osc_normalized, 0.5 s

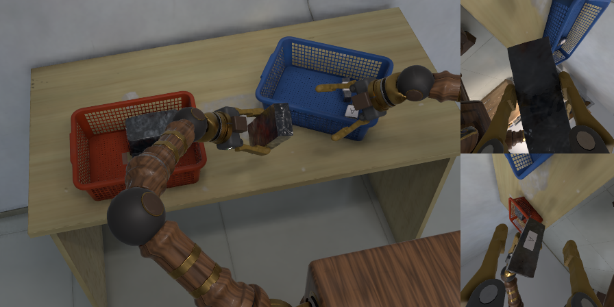R 505 -8 252, 36 68 -64, -80 -13 -59, 100. L 513 154 219, 25 -75 -61, 89 -7 44, 75. Camera -302 338 1239, 60 -8 -80, -19 -98 -4

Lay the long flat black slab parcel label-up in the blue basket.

[-0.139, 0.080, 0.063, 0.193, 0.131, -0.058, -0.99, -0.074, -0.249, 0.034, -0.239, -0.072, -0.046, -0.34]
